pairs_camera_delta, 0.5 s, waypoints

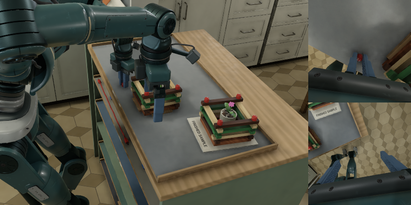R -3 -3 808, -5 79 61, 19 61 -77, 110. L -122 -78 1329, -4 79 61, 69 47 -56, 15. Base. Camera 781, 5 -79 -61

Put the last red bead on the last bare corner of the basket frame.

L: position x=+3 y=-25 z=-22 grip=-15 | base forward=+0 left=+0 turn_left=+0.0
